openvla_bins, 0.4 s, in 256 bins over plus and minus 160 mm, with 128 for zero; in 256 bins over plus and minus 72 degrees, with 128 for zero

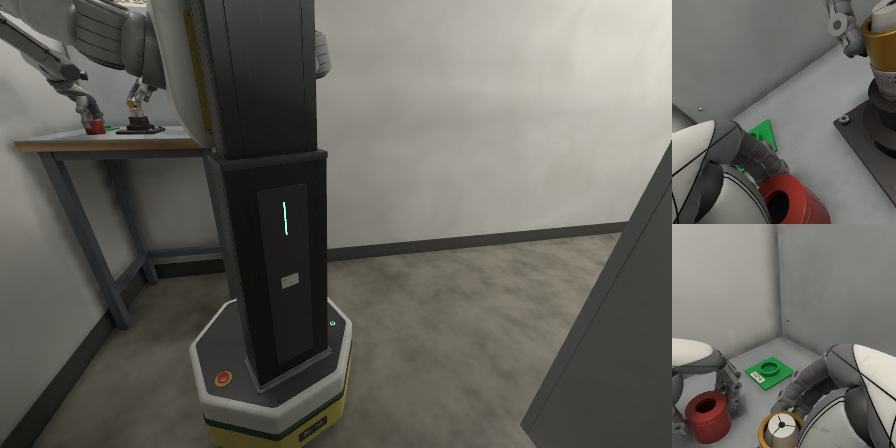R -771 -461 1021, -45 90 -1, -69 -33 64, 38, tips 14 24 133, 26 77 135, 7 79 135, -11 47 60. L -910 -370 1005, -1 90 43, 28 42 -86, 49, tips 13 -19 134, 26 -83 136, 7 -84 135, -11 -77 131. Base. Camera 1022, 1 -90 -43

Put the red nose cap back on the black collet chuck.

150 94 113 128 128 128 154 126 117 128 128 139 128 128 139 128 128 127 134 127 115 122 127 126 127 85 128 128 128 127 128 128 128 128 128 128 128 128 128 128 128
